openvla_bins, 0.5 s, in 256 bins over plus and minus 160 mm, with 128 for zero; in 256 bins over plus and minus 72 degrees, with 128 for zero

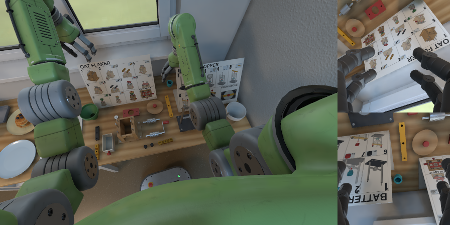R 44 -181 730, 0 44 90, -99 10 -5, 126, tips 18 -74 147, 18 74 147, -18 74 147, -18 -74 147. L -348 -242 600, 6 31 95, -92 -36 18, 51, tips 18 33 147, 18 -34 147, -18 -34 147, -18 34 147. Base. Head -16 63. Camera 1638, 1 -45 -89

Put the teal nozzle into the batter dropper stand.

130 127 130 128 128 128 255 128 128 128 128 128 128 128 128 128 128 128 128 130 127 129 128 128 128 103 128 128 128 128 128 128 128 128 128 128 128 128 163 77 101 128 128
